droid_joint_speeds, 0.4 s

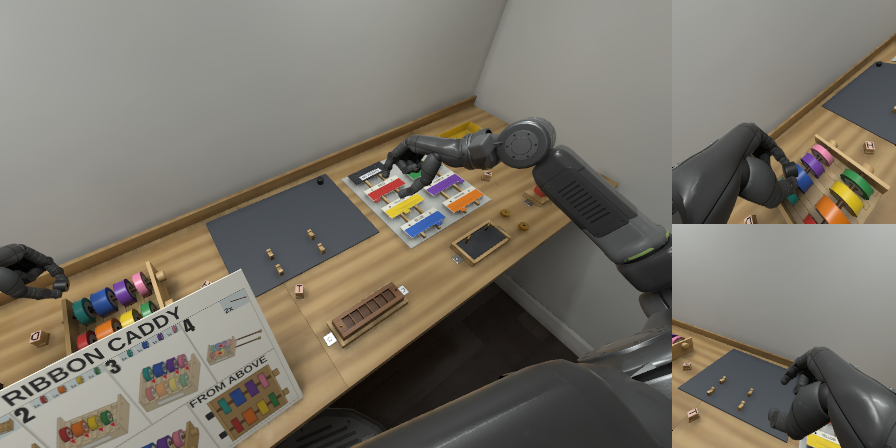R joints 8 61 1 113 87 -54 9, 440 -288 264, 10 50 -86, 93 25 26, 22, tips 15 21 124, 15 72 125, 6 43 74, -10 40 66, -21 39 59. L joints 66 74 -79 96 91 -39 17, 485 352 179, -5 -33 -94, -99 11 1, 8, tips 16 -31 124, 15 -62 125, 6 -45 63, -10 -43 56, -22 -41 51. Torso joints 380. Base. Head -20 50. Camera 63 -26 668, 60 -22 -77, -34 -94 0

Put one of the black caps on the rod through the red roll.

[0.92, -0.64, -0.88, -0.38, -0.15, -0.66, 0.60, 0.78, 0.000, 0.000, 0.000, 0.000, 0.000, 0.000, 0.000, 0.000, 0.000, 0.000, 0.000, 0.000, 0.000, 0.000, 0.000, -0.59, 0.26, -0.06, -0.32, 1.25, 0.36, -0.69, 1.00, 0.000, 0.000, 0.000, 0.000, 0.000, 0.000, 0.000, 0.000, 0.000, 0.000, 0.000, 0.000, 0.000, 0.000, 0.000, 0.001, 0.000, 0.000, 0.000, 0.00, 0.00]
